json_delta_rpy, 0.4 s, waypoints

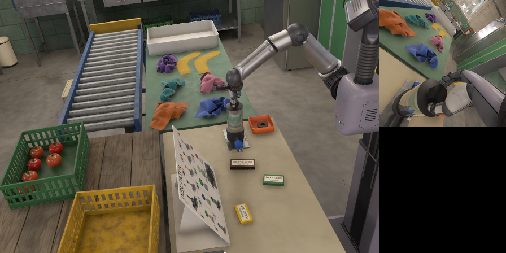R 494 -276 214, 0 0 -100, -25 -97 0, 46, tips 12 10 104, 20 69 106, 5 68 105, -8 34 55. Base. Camera 750 1170 1093, -2 -83 -56, -99 10 -10

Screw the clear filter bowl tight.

{"arm": {"position": {"x": 0.0, "y": 1.5, "z": -0.3}, "rotation": {"roll": 0.0, "pitch": 0.0, "yaw": 58.6}, "thumb": {"thumb_x": 0.1, "thumb_y": -0.2, "thumb_z": 0.0}, "index": {"index_x": 0.0, "index_y": 0.2, "index_z": 0.0}, "middle": {"middle_x": 0.0, "middle_y": 0.1, "middle_z": 0.0}, "ring": {"ring_x": 0.0, "ring_y": 0.4, "ring_z": -0.3}}, "base": {"forward": 0.1, "left": -0.1, "turn_left": 0.0}}
